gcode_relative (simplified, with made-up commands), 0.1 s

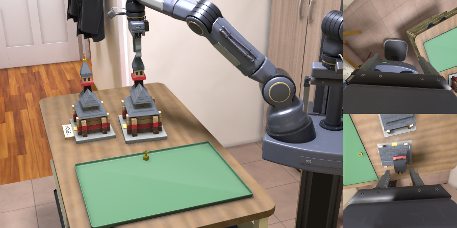R -41 -726 310, 0 0 -100, -90 -44 0, 55. L 373 -57 319, 0 0 -100, 0 -100 0, 110. Base. Camera 1584 -169 838, -88 -23 -42, -25 97 -1

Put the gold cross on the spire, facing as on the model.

T1 G91 G1 X11.7 Y5.0 Z8.0 A0.0 B0.1 C-2.1 S26.6
